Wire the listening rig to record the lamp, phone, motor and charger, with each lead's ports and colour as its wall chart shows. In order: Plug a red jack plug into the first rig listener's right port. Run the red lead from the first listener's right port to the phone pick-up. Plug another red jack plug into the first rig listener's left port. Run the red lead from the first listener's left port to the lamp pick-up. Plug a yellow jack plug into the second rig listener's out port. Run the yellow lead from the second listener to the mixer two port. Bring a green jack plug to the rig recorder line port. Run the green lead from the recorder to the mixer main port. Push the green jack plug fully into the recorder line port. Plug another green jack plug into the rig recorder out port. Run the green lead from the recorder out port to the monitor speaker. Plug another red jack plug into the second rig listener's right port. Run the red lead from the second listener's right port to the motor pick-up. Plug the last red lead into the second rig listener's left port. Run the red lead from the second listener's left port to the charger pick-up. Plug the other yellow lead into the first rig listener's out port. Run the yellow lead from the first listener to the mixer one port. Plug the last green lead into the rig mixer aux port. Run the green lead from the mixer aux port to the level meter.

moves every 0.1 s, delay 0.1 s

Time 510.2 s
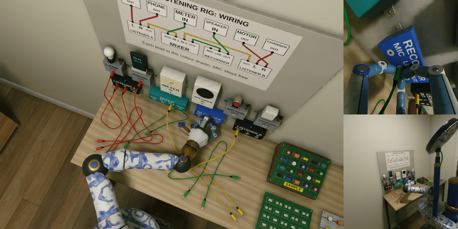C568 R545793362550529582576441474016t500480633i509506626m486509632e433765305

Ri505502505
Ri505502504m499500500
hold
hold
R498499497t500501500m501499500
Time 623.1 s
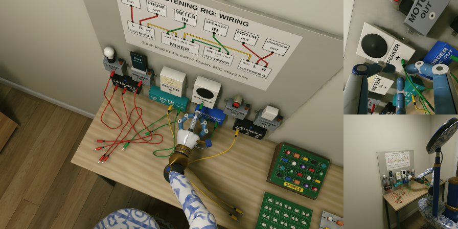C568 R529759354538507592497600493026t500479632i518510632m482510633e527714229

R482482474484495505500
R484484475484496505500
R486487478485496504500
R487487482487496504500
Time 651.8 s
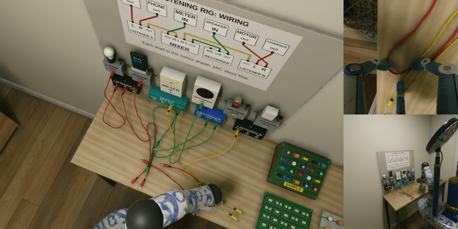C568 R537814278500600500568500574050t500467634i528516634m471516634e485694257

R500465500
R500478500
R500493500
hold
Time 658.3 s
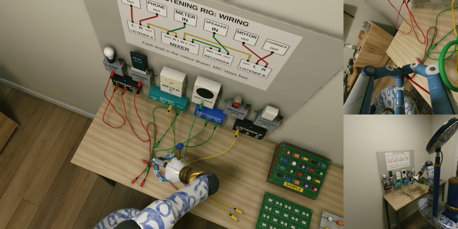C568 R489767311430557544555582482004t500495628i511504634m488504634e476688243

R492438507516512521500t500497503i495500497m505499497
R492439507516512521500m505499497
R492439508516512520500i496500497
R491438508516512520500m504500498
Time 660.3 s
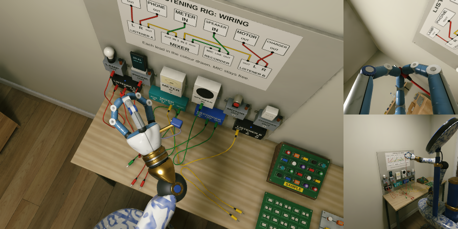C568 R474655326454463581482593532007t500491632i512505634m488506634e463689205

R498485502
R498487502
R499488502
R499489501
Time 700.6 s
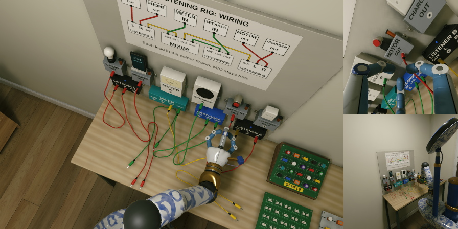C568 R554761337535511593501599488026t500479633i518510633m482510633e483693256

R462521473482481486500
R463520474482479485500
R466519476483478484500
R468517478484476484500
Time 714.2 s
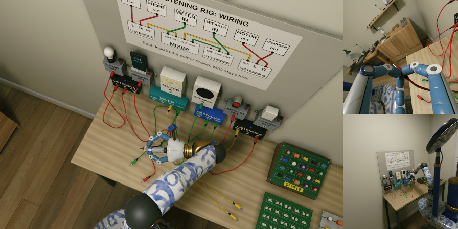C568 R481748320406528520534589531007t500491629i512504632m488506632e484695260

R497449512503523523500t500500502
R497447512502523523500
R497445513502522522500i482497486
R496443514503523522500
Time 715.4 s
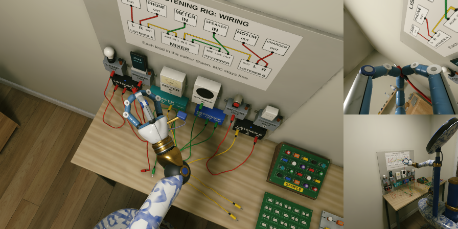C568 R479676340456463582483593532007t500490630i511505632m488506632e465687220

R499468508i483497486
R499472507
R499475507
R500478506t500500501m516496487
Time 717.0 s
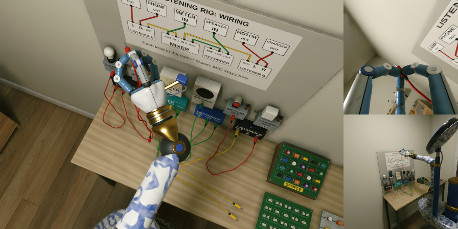C568 R478644348457463583483593533008t500490631i511505632m488506632e467686227

Rt500500501
hold
Rt500501500
hold
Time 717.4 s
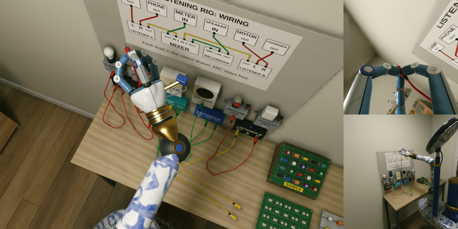C568 R478644348457463583483593533008t500489632i511505632m488506632e467686227

hold
hold
Ri483498487
hold
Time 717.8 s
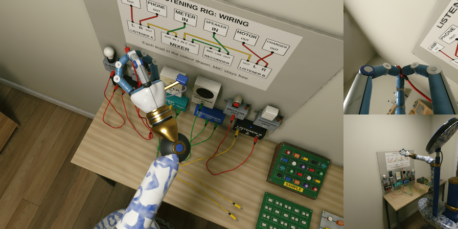C568 R478644348457463583483593533008t500489632i511505632m488506632e467686227

hold
hold
hold
hold
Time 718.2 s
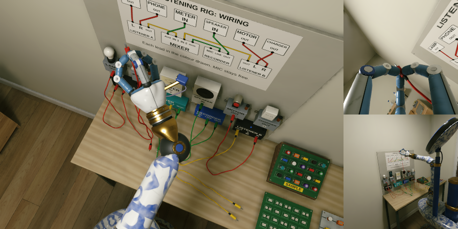C568 R478644348457463583483593533008t500489632i511505632m488506632e467686227

Rm517497487
hold
hold
hold
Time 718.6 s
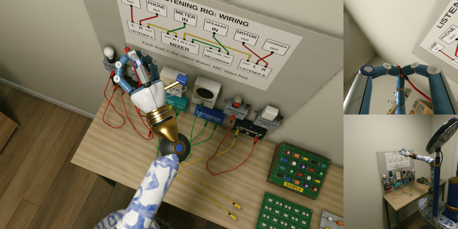C568 R478644348457463583483593533008t500489632i511505632m488506632e467686227

hold
hold
hold
hold
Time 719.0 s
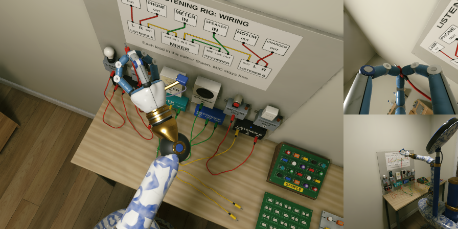C568 R478644348457463583483593533008t500489632i511505632m488506632e467686227

hold
hold
hold
hold
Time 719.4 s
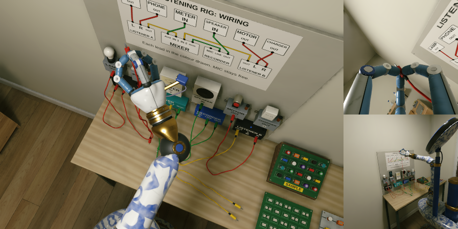C568 R478644348457463583483593533008t500489632i511505632m488506632e467686227

hold
Rt500501499
hold
hold
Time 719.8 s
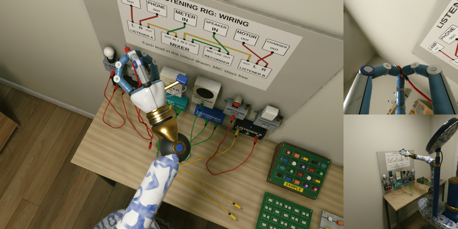C568 R478644348457463583483593533008t500489632i511505632m488506632e467686227

Rt500501500
hold
hold
hold
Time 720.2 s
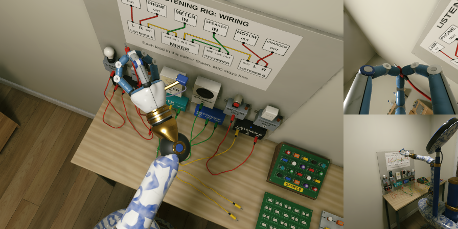C568 R478644348457463583483593533008t500489631i511505632m488506632e467686227

hold
hold
hold
hold
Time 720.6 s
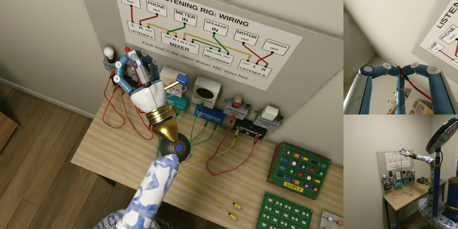C568 R478644348457463583483593533008t500489631i511505632m488506632e467686227

hold
hold
hold
hold
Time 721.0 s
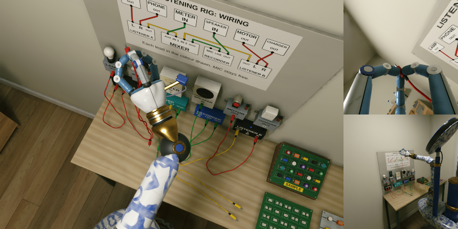C568 R478644348457463583483593533008t500489631i511505632m488506632e467686227

hold
hold
hold
hold
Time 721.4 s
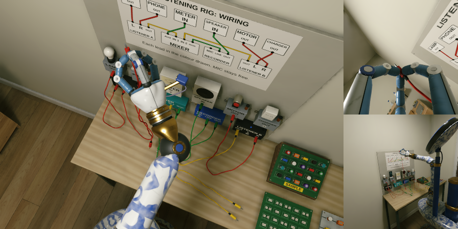C568 R478644348457463583483593533008t500489631i511505632m488506632e467686227

hold
hold
hold
hold
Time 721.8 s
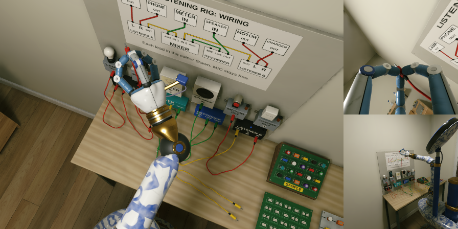C568 R478644348457463583483593533008t500489631i511505632m488506632e467686227

hold
hold
hold
Rm517498488
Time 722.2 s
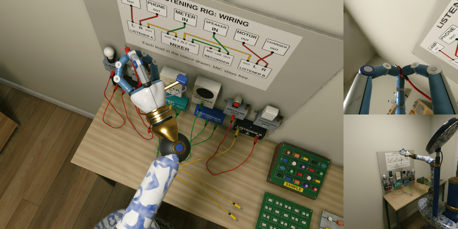C568 R478644348457463583483593533008t500489631i511505632m488506632e467686227

hold
hold
hold
hold
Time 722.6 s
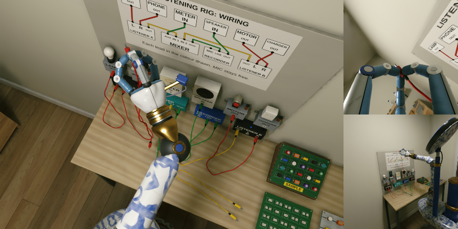C568 R478644348457463583483593533008t500489631i512505632m488506632e467686227

hold
hold
hold
Ri483498488
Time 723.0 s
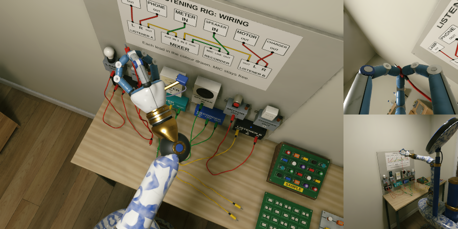C568 R478644348457463583483593533008t500489631i512505632m488506632e467686227

hold
hold
hold
hold
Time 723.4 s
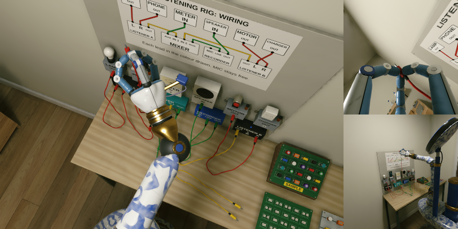C568 R478644348457463583483593533008t500489631i512505632m488506632e467686227

hold
hold
hold
hold
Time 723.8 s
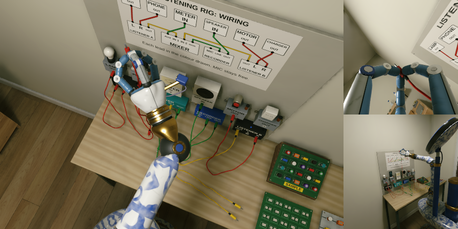C568 R478644348457463583483593533008t500489631i512505632m488506632e467686227

hold
hold
hold
Rt500501499
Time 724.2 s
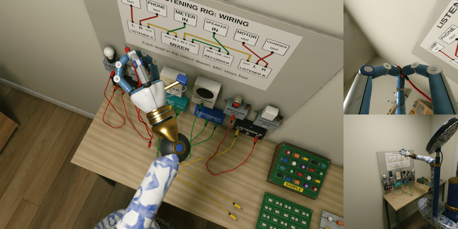C568 R478644348457463583483593533008t500489631i512505632m488506632e467686227

hold
hold
hold
hold
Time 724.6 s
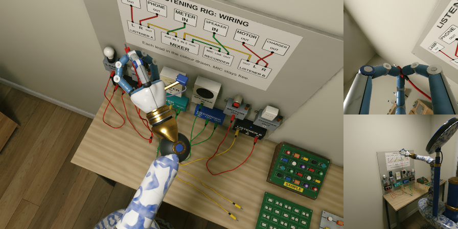C568 R478644348457463583483593533008t500489631i512505632m489506632e467686227

hold
hold
hold
hold
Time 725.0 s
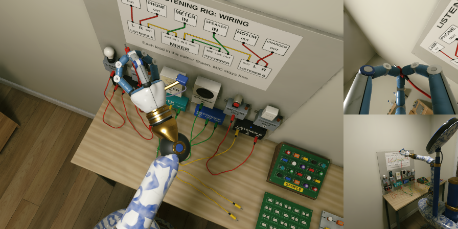C568 R478644348457463583483593533008t500489631i512505632m489506632e467686227

hold
hold
hold
hold
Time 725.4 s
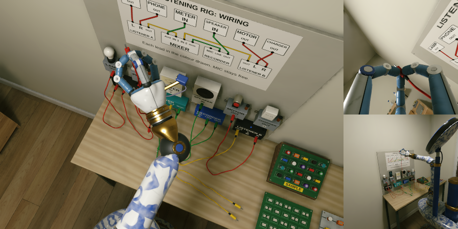C568 R478644348457463583483593533008t500489631i512505632m489506632e467686227

hold
hold
hold
hold
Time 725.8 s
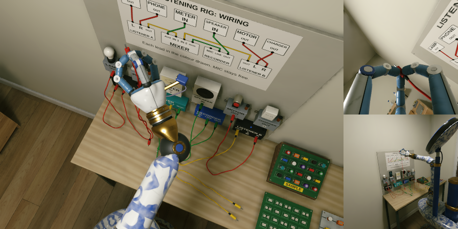C568 R478644348457463583483593533008t500489631i512505632m489506632e467686227

hold
hold
hold
hold
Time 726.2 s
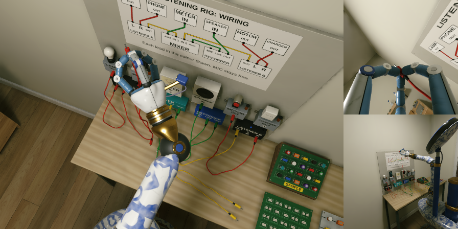C568 R478644348457463583483593533008t500489631i512505632m489506632e467686227

hold
hold
hold
Rt500500501
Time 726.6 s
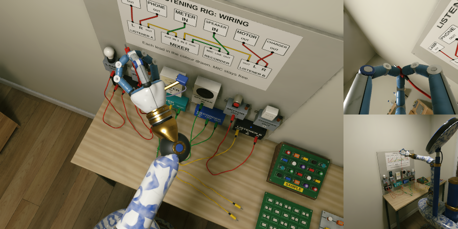C568 R478644348457463583483593533008t500489631i512505632m489506632e467686227

hold
hold
hold
hold
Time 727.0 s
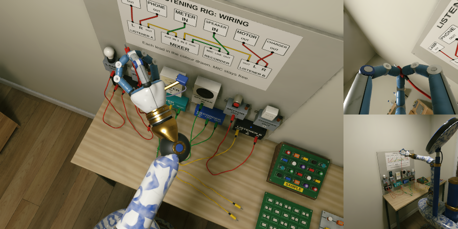C568 R478644348457463583483593533008t500489631i512505632m489506632e467686227

hold
hold
hold
hold
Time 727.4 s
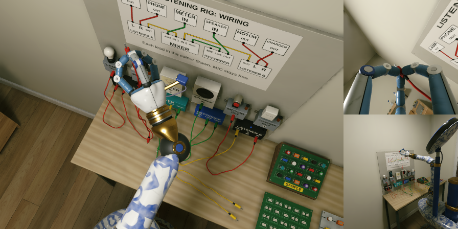C568 R478644348457463583483593533008t500489631i512505632m489506632e467686227

hold
hold
hold
hold
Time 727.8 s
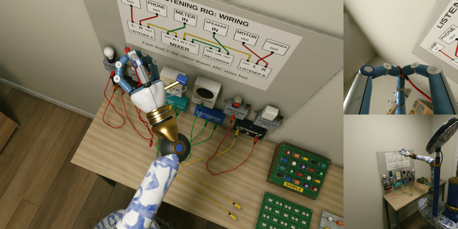C568 R478644348457463583483593533008t500489631i512505632m489506632e467686227

hold
hold
hold
hold
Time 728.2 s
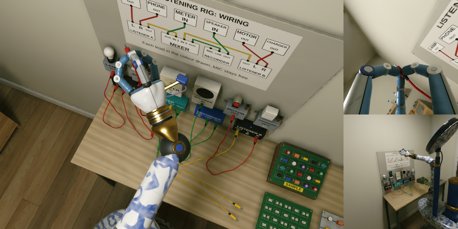C568 R478644348457463583483593533008t500489631i512505632m489506632e467686227

hold
hold
hold
hold
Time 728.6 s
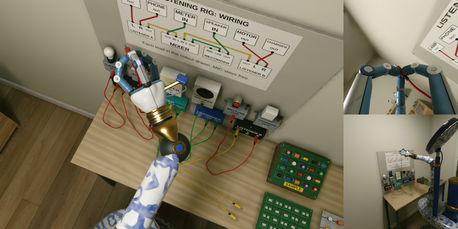C568 R478644348457463583483593533008t500489631i512505632m489506632e467686227

hold
hold
hold
hold
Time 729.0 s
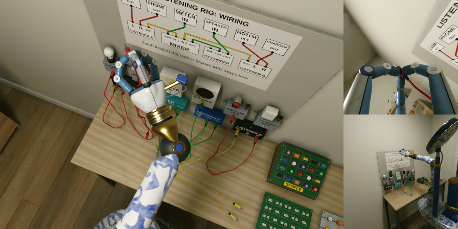C568 R478644348457463583483593533008t500489631i512505632m489506632e467686227

hold
hold
hold
hold
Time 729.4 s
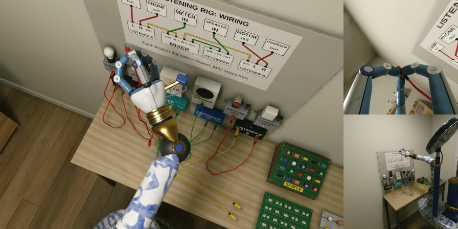C568 R478644348457463583483593533008t500489631i512505632m489506632e467686227

hold
hold
hold
hold
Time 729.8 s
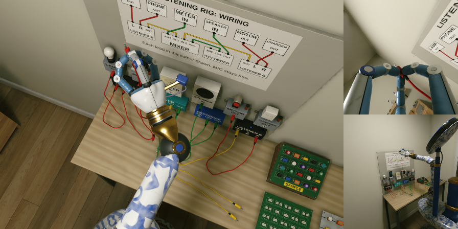C568 R478644348457463583483593533008t500489631i512505632m489506632e467686227

hold
hold
hold
hold
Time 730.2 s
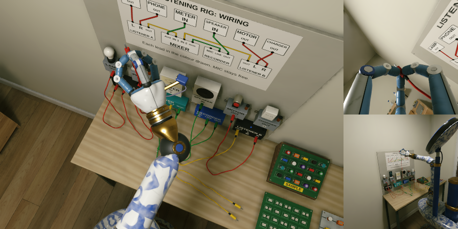C568 R478644348457463583483593533008t500489631i512505632m489506632e467686227

hold
hold
hold
hold
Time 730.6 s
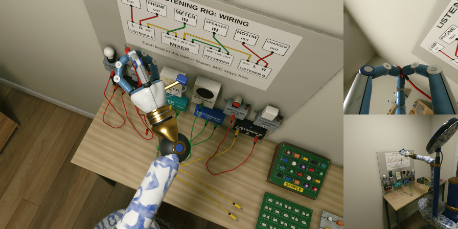C568 R478644348457463583483593533008t500489631i512505632m489506632e467686227

hold
hold
Re496500502
hold
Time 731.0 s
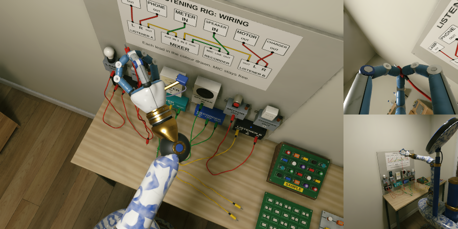C568 R478644348457463583483593533008t500489631i512505632m489506632e467686227

R503500495500501500500
R510500481500503500500e489500487
R516500469500505500500
R518500465500506500500t500501500
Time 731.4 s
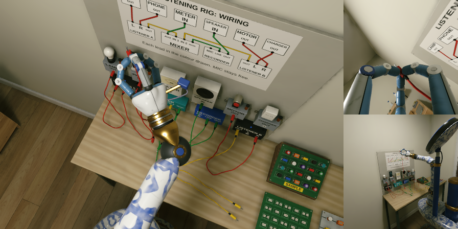C568 R480644345459463583483593533008t500489631i512505632m489506632e464686225

R519500466500507500500
R520500466499508499500
R519501466499508499500
R519504466500508500500
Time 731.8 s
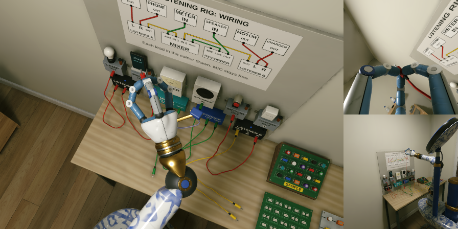C568 R489644329468463587487593535008t500489631i512505632m489507632e457688214

R519507466500508500500
R519510466500509500500
R520514466500510500500
R520519465499511500500
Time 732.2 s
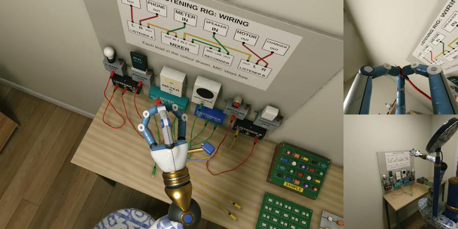C568 R498648314480462591491593537008t500489631i512505632m489507632e450690206

R520524466499511500500
R520530466499512500500e477511488
R520531472499511500500
R520527485500509499500i483499488
